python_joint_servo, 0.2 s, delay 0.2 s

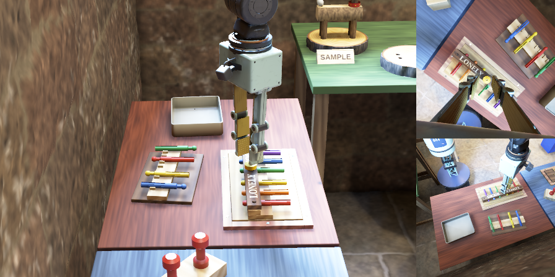R joints -22 53 81 0 47 170, 879 349 107, 0 0 -100, 54 -84 0, 40. Torso joints 151. Camera 957 1703 837, 1 -89 -46, -100 0 -2
arm.servo_j([-0.390, 0.922, 1.407, -0.002, 0.812, 2.969])
arm.gripper.move(0.040)
torso.move(0.151)

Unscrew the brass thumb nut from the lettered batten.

arm.servo_j([-0.384, 0.938, 1.431, -0.002, 0.772, 2.961])
arm.gripper.move(0.035)
